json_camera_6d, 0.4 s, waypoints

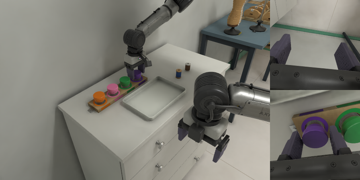R 6 -84 1039, 5 79 61, -72 45 -53, 58. L 175 144 582, 5 79 61, 72 39 -57, 94. Base. Camera 618, -5 -79 -61
{"right": {"position": [0.006, -0.084, 1.039], "rotation": [0.696, 0.410, -0.590, -0.716, 0.453, -0.530], "gripper": 0.058}, "left": {"position": [0.175, 0.144, 0.582], "rotation": [0.694, -0.464, 0.550, 0.718, 0.393, -0.574], "gripper": 0.094}, "base": [0.000, 0.000, 0.000]}

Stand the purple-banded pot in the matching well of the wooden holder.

{"right": {"position": [0.007, -0.108, 1.018], "rotation": [0.696, 0.411, -0.589, -0.716, 0.453, -0.530], "gripper": 0.058}, "left": {"position": [0.175, 0.144, 0.582], "rotation": [0.694, -0.464, 0.550, 0.718, 0.394, -0.574], "gripper": 0.094}, "base": [0.000, 0.000, 0.000]}
